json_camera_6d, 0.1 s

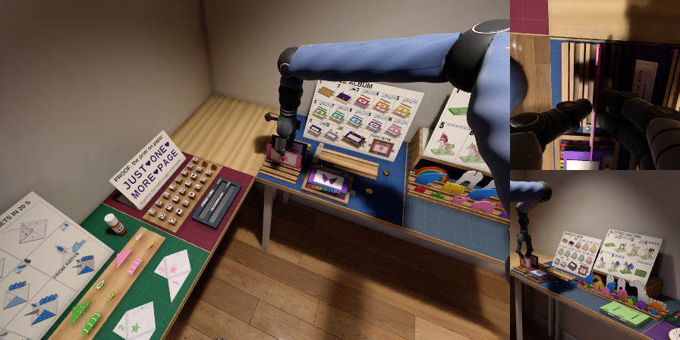R 117 -83 996, 1 66 75, 41 -69 60, 6, tips 0 -15 177, 15 13 178, -15 13 178. Base. Camera 1593, 0 -66 -75
{"arm": {"position": [0.117, -0.083, 0.996], "rotation": [-0.913, -0.303, 0.271, 0.407, -0.689, 0.599], "gripper": 0.006, "thumb": [0.000, -0.015, 0.177], "index": [0.015, 0.013, 0.178], "middle": [-0.015, 0.013, 0.178]}, "base": [0.000, 0.000, 0.000]}

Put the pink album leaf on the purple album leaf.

{"arm": {"position": [0.118, -0.083, 0.996], "rotation": [-0.914, -0.304, 0.271, 0.407, -0.690, 0.599], "gripper": 0.000, "thumb": [0.000, -0.011, 0.177], "index": [0.015, 0.009, 0.178], "middle": [-0.015, 0.009, 0.178]}, "base": [0.000, 0.000, 0.000]}
